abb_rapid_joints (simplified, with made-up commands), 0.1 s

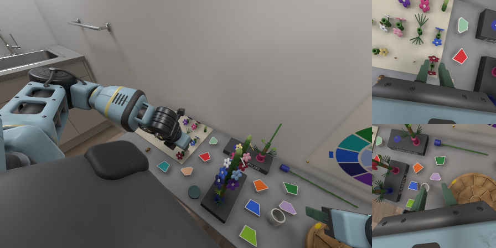R joints 127 42 -105 127 -115 61 58, 474 -100 147, 41 28 -87, 56 -83 0, 38. L joints 116 75 -108 134 -129 68 75, 435 331 67, 42 4 -91, 12 -99 0, 25. Torso joints 402. Base. Head 44 42. Camera 175 58 528, 53 52 -67, 70 -71 0
T_ROB_R: MoveAbsJ [126.7,42.5,-104.6,127.3,-114.5,61.4,58.4], v10, fine, tool0;
T_ROB_R: g_MoveTo 38.0;
T_ROB_L: MoveAbsJ [115.9,75.0,-108.4,134.1,-128.8,68.0,75.2], v10, fine, tool0;
T_ROB_L: g_MoveTo 24.9;
Set_torso [402.3];
Set_base [0.0,0.0,0.0];
Set_head [44.4,42.2];

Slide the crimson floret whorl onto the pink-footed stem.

T_ROB_L: MoveAbsJ [115.3,74.8,-108.6,133.8,-129.4,67.6,75.4], v30, fine, tool0;
Set_base [-0.1,0.2,0.0];
